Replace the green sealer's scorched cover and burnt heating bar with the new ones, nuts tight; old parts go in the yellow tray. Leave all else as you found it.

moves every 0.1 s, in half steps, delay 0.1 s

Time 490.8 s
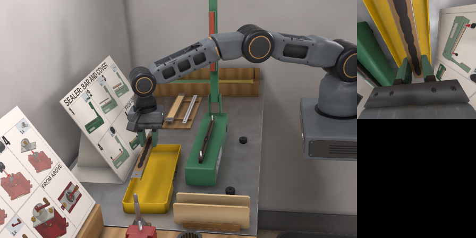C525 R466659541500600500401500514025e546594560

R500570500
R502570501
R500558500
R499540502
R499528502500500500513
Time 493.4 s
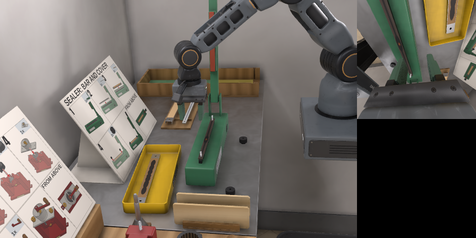C525 R501644556499600500402499520046e572554569

R551490523
R537492516500502500500
R518496508
hold
hold
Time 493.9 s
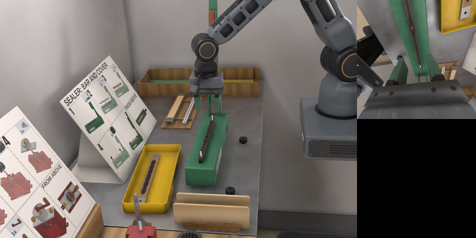C525 R512642561499600500402499522046e583547572

hold
hold
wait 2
R503520512500500500484
R505542522
R506564527
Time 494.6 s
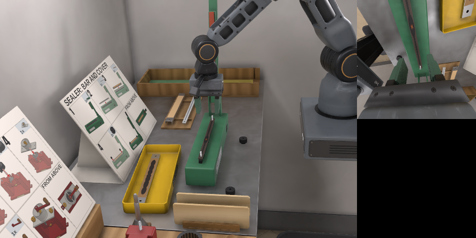C525 R512646563500600500402500522046e581548572

R504574521
R504568515
R501548507500500500500
R502524501
hold
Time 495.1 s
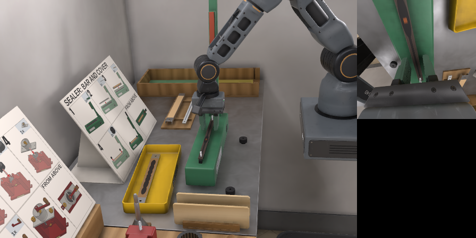C525 R513660566500600500402500522030e574552573

R500500500
R500500500500500500470
hold
hold
hold
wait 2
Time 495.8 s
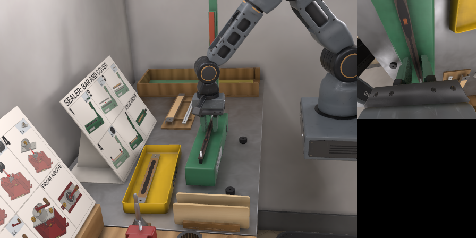C525 R513661566500600500402500522021e574553573

hold
hold
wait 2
R500488500
R500476500
R500472500
